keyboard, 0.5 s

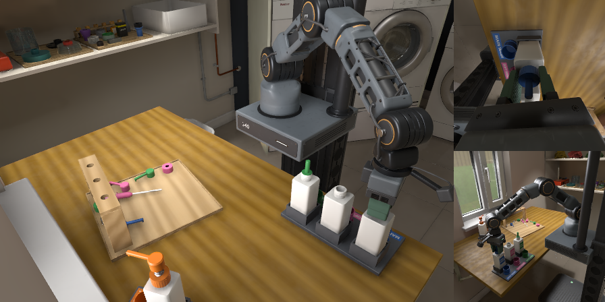R 300 485 499, 0 100 0, -60 0 -80, 34. Base. Camera 647, -3 55 84, 100 5 0

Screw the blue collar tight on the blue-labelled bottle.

> r10 z11
